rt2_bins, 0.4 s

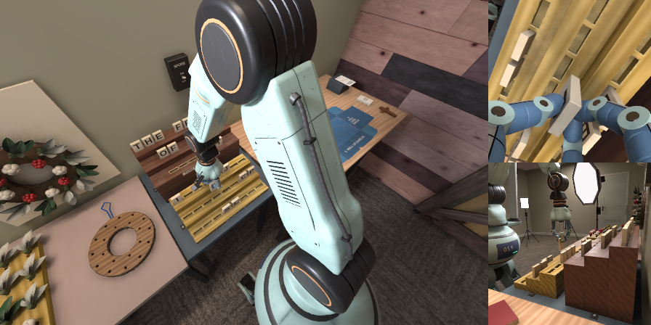R 393 24 156, 1 0 -100, 100 0 1, 5, tips 0 -14 145, 5 7 142, -6 7 142. Base. Camera 29 164 790, 46 -37 -80, -63 -78 0

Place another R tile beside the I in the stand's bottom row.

0 186 111 165 128 128 128 219 128 128 128 128 128 128 128 128 128 128 128 128
